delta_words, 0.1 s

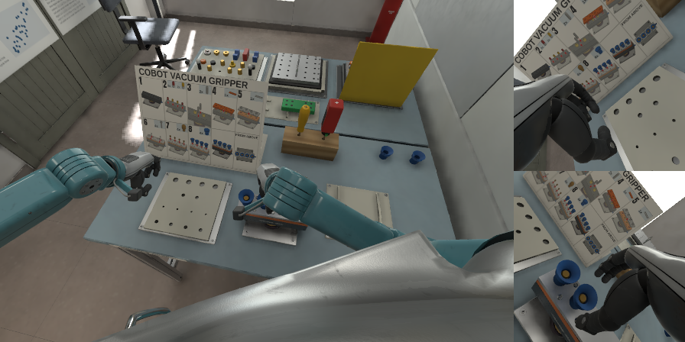R 24 520 278, 0 100 0, -12 0 99, 66, tips 15 6 124, 24 87 125, 6 88 125. L -280 535 324, 0 100 0, -18 0 -98, 14, tips 17 -26 106, 17 -68 108, 6 -44 74. Base. Head -17 56. Camera 674, 0 83 56, 100 0 0

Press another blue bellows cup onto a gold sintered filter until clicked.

R right 31 up 16 away 18 cw 3 open 1t500499500i500501500m500501500 L right 0t500500500i500500499m500500500 B500500500 E501500
